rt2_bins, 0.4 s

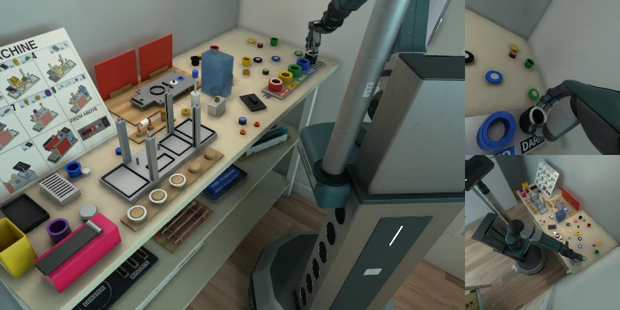R 625 35 894, 0 0 -100, 100 3 0, 34, tips 15 22 124, 24 71 125, 6 71 125. Base. Camera -626 500 1471, 74 -11 -66, -9 -99 7

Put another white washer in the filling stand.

0 128 128 127 128 128 128 147 127 116 130 129 135 129 128 135 129 128 128 128
